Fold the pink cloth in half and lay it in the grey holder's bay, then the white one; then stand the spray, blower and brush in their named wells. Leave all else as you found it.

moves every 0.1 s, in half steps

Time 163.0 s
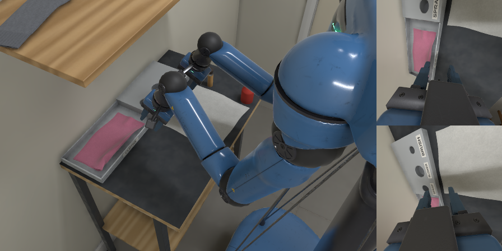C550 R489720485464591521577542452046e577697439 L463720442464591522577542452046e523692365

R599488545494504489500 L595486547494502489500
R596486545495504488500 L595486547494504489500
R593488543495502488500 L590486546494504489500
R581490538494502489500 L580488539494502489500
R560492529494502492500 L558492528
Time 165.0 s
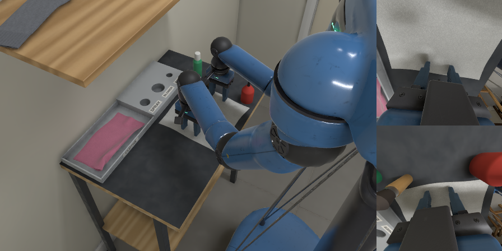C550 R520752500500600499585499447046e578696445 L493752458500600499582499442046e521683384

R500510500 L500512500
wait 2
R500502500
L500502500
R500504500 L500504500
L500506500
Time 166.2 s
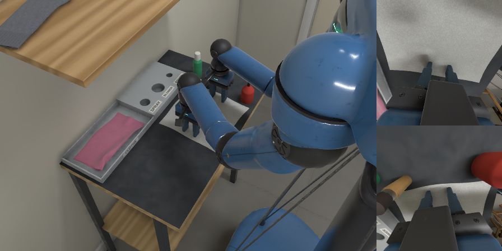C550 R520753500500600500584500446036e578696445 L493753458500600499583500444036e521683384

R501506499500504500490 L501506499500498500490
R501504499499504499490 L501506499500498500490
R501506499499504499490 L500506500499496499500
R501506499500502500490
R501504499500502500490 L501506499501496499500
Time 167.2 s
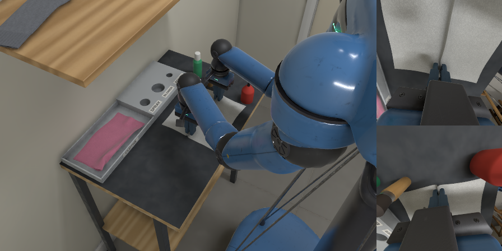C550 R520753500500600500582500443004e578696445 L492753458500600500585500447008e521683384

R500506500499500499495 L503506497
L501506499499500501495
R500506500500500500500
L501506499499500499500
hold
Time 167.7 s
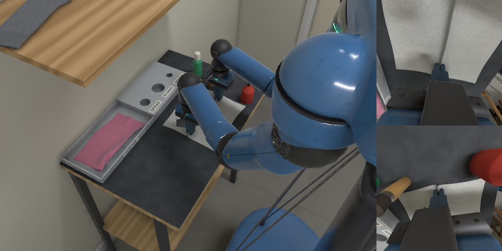C550 R520753499500600500582500443002e578696445 L492753458500600500585500447003e521683384

R500502500500500500505 L501504499
R499490501500500503500 L501490499501500501505
R499470501502498504500 L501470499502502504500
R499438501505498507500 L499438499505502507500
R497414500508498509500 L496416499506502511500
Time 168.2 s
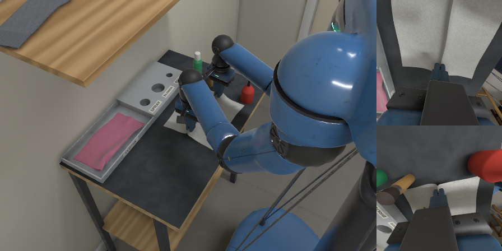C550 R520747500497600502582504443003e579697444 L492746458497600502584503447003e522685382

R487408494508496512500 L487410494508502512500
R472414486508496512500 L472414486508502512500
R450428472508496512500 L447428472506500514500
R430440459509496514500 L428442457506498514500
R416448450509496514500 L415448448508496512500
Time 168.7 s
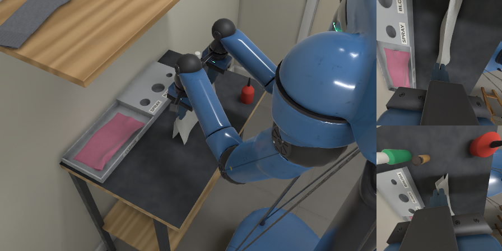C550 R510725494485598510583518447003e577696443 L482725452485598510583518447003e522688376

R411452447508496515500 L412452446509496514500
R409456449508496515500 L411456447508496515500
R409460451508498515500 L408462450506496514500
R401472460508498512500 L404472457505496512500
R396484469506498511500 L399484466505498512500
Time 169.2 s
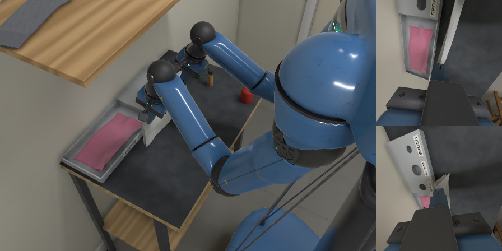C550 R484714480472595517581532452003e566694442 L457714438473595516582531452003e516689369

R390492477505500510500 L395494473506500511500
R388498481505500510500 L394498475505500510500
R387500482506500511500 L392500476505498510500
R387502482506500511500 L394500478506500511500
R389502484505500510500 L395500479506500511500
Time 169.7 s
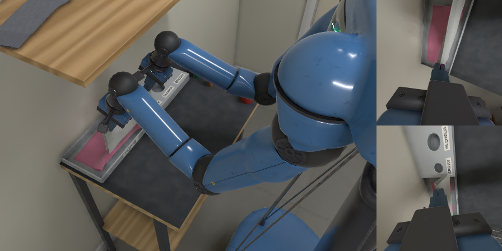C550 R454713474464591521578541453003e548686443 L427713431465591521579541453003e505686368

R393502491505500510500 L397502486505500510500
R397506504505500510500 L402508501503500508500
R406512521505500507500 L409512518505498507500
R418520534503500505500 L420518530503498505500
R433526539503500505500 L434524535503500505500
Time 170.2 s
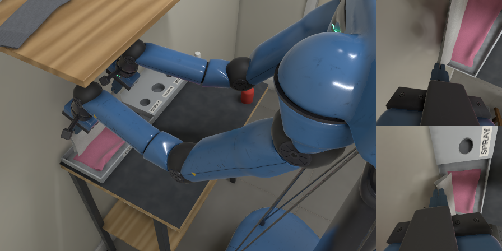C550 R427716476459588524576548455003e529672445 L401716432460588524576547455003e490675373

R459534528 L460534526
R489544512502500504500 L488542511
R517550496 L517548493500500503500
R536552484 L536552481
R545552476 L545550476
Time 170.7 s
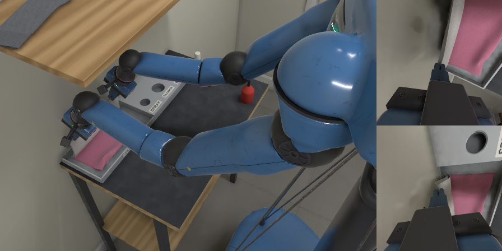C550 R425728478457587525574550456003e528671446 L399729434458587525575549456003e489675373

R548552473 L548548473
R548552473 L549550472
R548550473 L548552473
R545548473 L545550473
R543544476 L542544473
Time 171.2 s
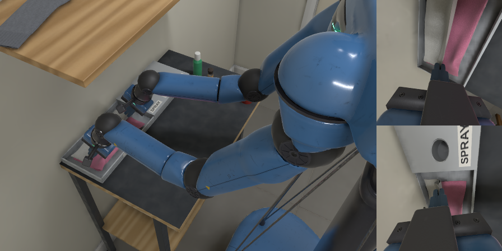C550 R438742470457587525574550456003e541682441 L412742426458587525575549456003e502686365

R533534481 L533534481
R522522487 L522522487
R510510495
L501502499
R500500500
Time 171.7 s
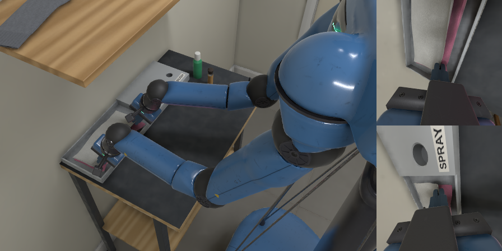C550 R443748467457587525574550456003e546686439 L417748423458587525575549456003e506689362

hold
R500498500500500500515 L501500499500500500515
hold
hold
hold
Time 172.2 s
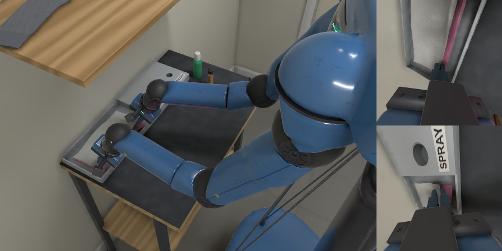C550 R443748467457587525574550456017e546686439 L418748423458587525575549456003e506689361

hold
hold
R501498499 L500496500
R505490497 L504488498
R510478495500498500500 L510478495
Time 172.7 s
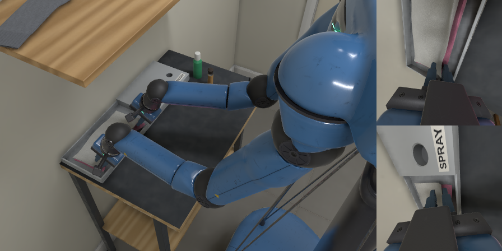C550 R443747467457587525574550456018e547686439 L418747423458587525575549456018e507689361

R517458499501494499500 L518462489
R529444507504490496519 L529450483499500499514
R543438527508478494500 L541448475498500496500
R554436548512464492538 L551450467497500495526
R560436562515456489500 L556454461495500493500
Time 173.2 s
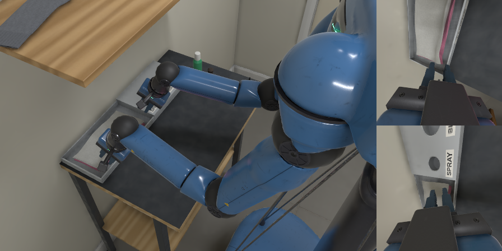C550 R453732472456587523583549472022e555690440 L427734417460588524576547455032e514693356

R565440571518450486540 L560460460495500493520
R568454574519448485528 L555466463495500493500
R568466574519448485500 L548472468495500493503
R566482573518448486500 L541480472495500493500
R568494574518448486500 L534486477497500495504
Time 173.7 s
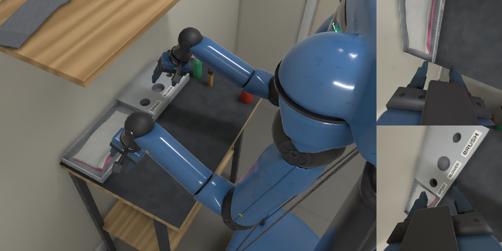C550 R471721492457589516589538523064e563692447 L441725408465591521579541453055e522696350

R568500574518450486500 L531488480498500496500
R568500574518450486500 L531488480498500496503
R568502574519448485500 L531488480498500496500
R568500574520448486500 L531490480497500497504
R566500573519450488500 L531490480497500497500
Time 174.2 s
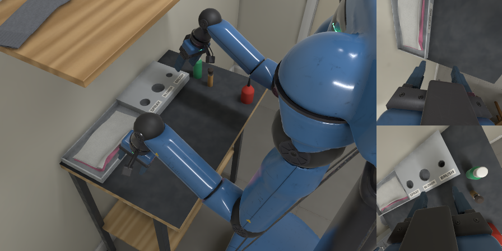C550 R489721512462592512570520568064e568692454 L450722402468593519580537453066e528697346

R568500571518450486500 L531488480497500495503
R565500569518452486500 L529488480
R559502563516456488500 L527490481497500497500
R545500548512466489500 L520492486
R529500531508478494500 L512494492500500497500
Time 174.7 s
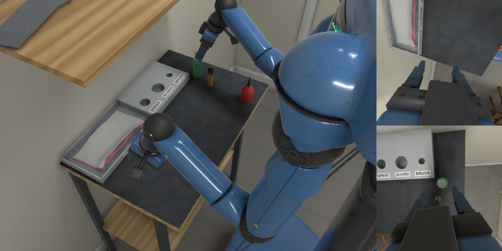C550 R506721530467594511537502593064e570690462 L457719398470594517581534452069e532698343

R514500515505490497500 L507498495
hold
hold
R500498500500500500500
hold
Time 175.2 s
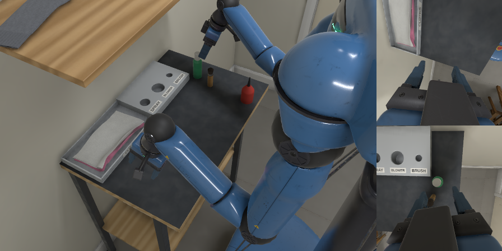C550 R507721532468594511532500595064e570690463 L458719397472594517581533452069e532698343

R499502501
R494516500
R487532502500500500496
R479554503
R472570504500500500489
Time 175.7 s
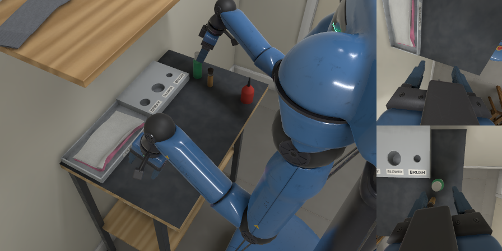C550 R505728532468594511532500595064e569690463 L458719397471594517581533452069e532698343

R473570506
R479560505500500500491
R485542502
R490524502
hold
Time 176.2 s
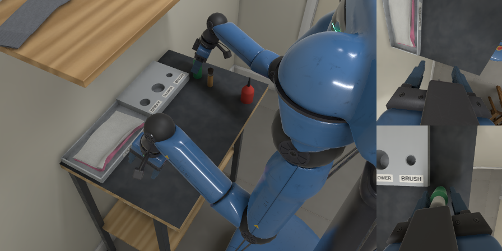C550 R499742533468594511532500595052e567689464 L458719397471594517581533452069e532698343

R500502500
R501500499500500500477
hold
hold
hold
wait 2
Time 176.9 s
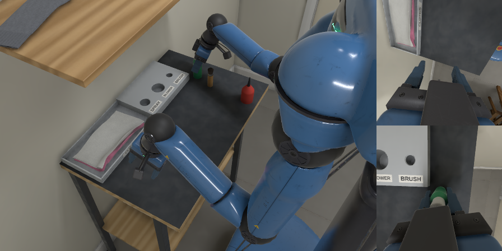C550 R499743533468594511532500595038e567689464 L458719397471594517581533452069e532698343

R500488500
R500472500
R497454497
R491442492
R473446479500504500500
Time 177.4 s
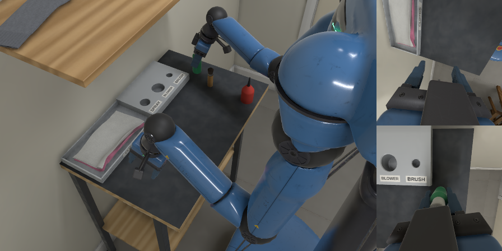C550 R498734533468594511532500595038e566688464 L458719397471594517581533452069e532698343

R457458464500506500500
R439472448500506500500
R427484438500508500500
R424488435500510500500
R423488434499508501500
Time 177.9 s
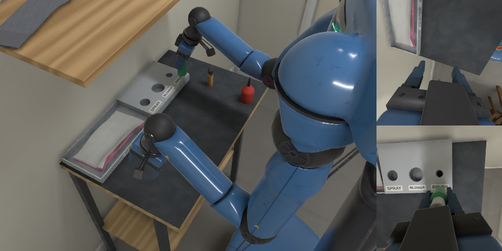C550 R482727518469594514539500592038e559687460 L458719397471594517581533452069e532698343

R423488434499508501500
R425490433500510500500
R423488434500510500500
R424488435501508501500
R429488439501508501500
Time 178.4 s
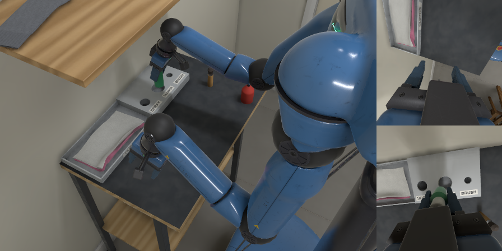C550 R460724500470594516547499588038e547683454 L458719397471594517581533452069e532698343

R436490443499508501500
R451492456
R470494473500502500500
R487496488
hold
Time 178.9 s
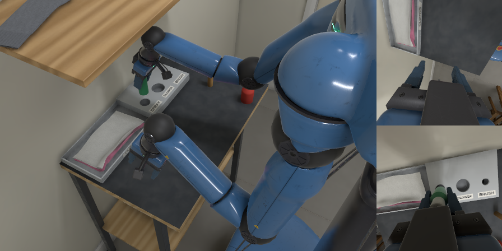C550 R449722490471594518551500586038e539679452 L458719397472594517581533452069e532698343

hold
hold
hold
R501512499
R500526497
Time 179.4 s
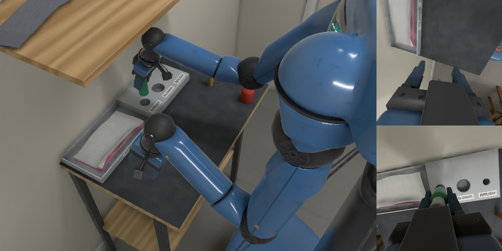C550 R449724490471594517551500586038e540679452 L458719397471594517581533452069e532698343

R499542499
R499552499
R499550499
R500542500
R500534500
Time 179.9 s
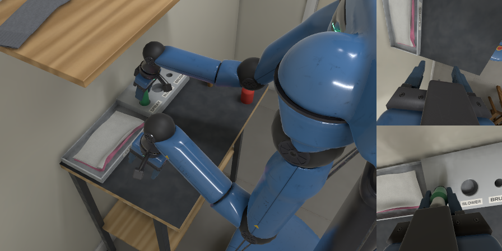C550 R448737490471594517551500586038e540679451 L458719397472594517581533452069e532698343

R501530499
R501520499
R500512500
R500506500
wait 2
R501500499500500500512
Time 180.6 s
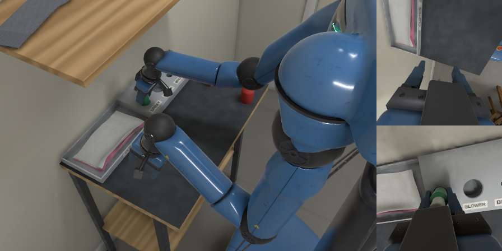C550 R448742490471594517551500586038e540679451 L458719397471594517581533452069e532698343

hold
hold
R500500500
hold
hold
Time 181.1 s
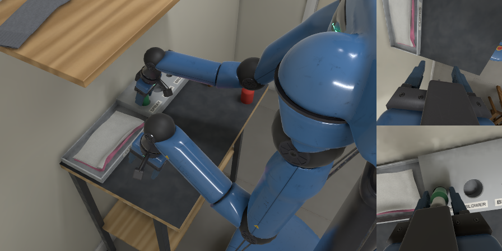C550 R448742490471594517551500586050e540679451 L458719397471594517581533452069e532698343

R501492501
R504482498
R507464495
R508442494
R517432493
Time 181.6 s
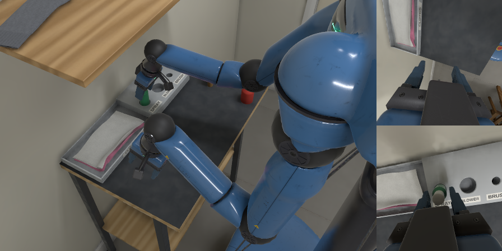C550 R450732489471594518551500586050e541681451 L458719397472594517581533452069e532698343

R527432494
R542444498500496500508
R564464503500492500500
R584482508501490501517
R597494511500490503500
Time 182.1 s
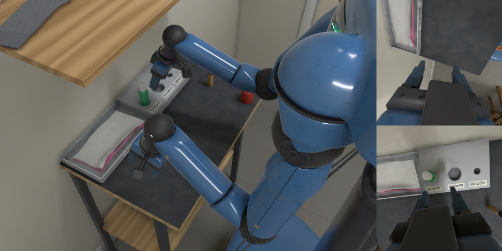C550 R466721489468593516545500589062e553688449 L458719397472594517581533452069e532698343

R603500514499488501520
R604502512500488500500
R604504512501488501500
R604506512501488501500
R605506511501488501500
